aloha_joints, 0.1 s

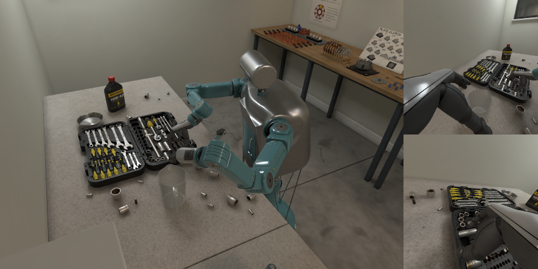R joints 99 11 -80 108 43 -97 123, 540 58 952, 19 42 -89, 91 -41 0, 35, tips 15 12 124, 15 81 125, 6 43 74. L joints 94 54 -16 65 96 -112 11, 521 395 1143, -21 -58 -79, -94 34 0, 96, tips 15 12 123, 21 -106 124, 4 -106 125. Torso joints 192. Base. Camera 628 1177 1807, -15 -80 -57, -98 18 1
[1.637, 0.939, -0.288, 1.134, 1.671, -1.957, 0.191, 1.00, 0.015, 0.012, 0.123, 0.021, -0.106, 0.124, 0.004, -0.106, 0.125, 1.732, 0.188, -1.399, 1.883, 0.756, -1.684, 2.147, 0.37, 0.015, 0.012, 0.124, 0.015, 0.081, 0.125, 0.006, 0.043, 0.074, 0.192, 0.000, 0.000, 0.000]

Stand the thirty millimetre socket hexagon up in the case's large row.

[1.634, 0.939, -0.287, 1.135, 1.671, -1.956, 0.189, 1.00, 0.015, 0.012, 0.123, 0.021, -0.106, 0.124, 0.004, -0.106, 0.125, 1.767, 0.144, -1.396, 1.890, 0.849, -1.702, 2.044, 0.37, 0.015, 0.012, 0.124, 0.015, 0.081, 0.125, 0.006, 0.044, 0.074, 0.193, 0.000, 0.000, 0.000]
